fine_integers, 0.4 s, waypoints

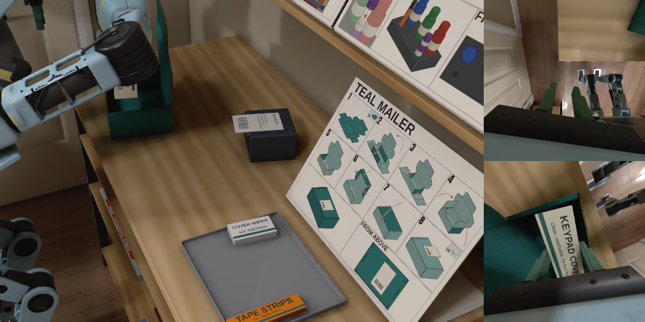R 457 -12 946, -1 0 -100, -95 31 0, 55. L 328 341 983, 1 0 -100, -25 -97 0, 30. Base. Camera 108 -1347 1667, 37 72 -59, 89 -45 0
45738,-1158,94601,18383,-25375,-1,5465,32755,34099,98262,31123,-4015,96,3012,0,0,0

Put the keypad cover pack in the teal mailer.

47049,1429,94001,19257,-24718,4,4932,32760,34102,98242,31110,-4014,96,3012,-11,1,0
